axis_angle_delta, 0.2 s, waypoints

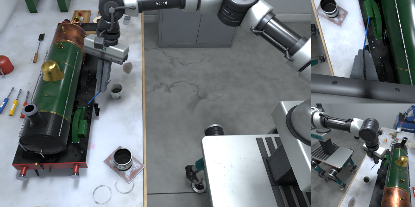R 663 -185 169, 21 27 -94, 92 -37 10, 4. Camera 519 381 811, -4 -61 -79, -100 4 2

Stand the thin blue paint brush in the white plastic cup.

position: 0.2 -1.9 0.1; rotation: 0.63 -0.32 -0.71 13.5; gripper: 0.5
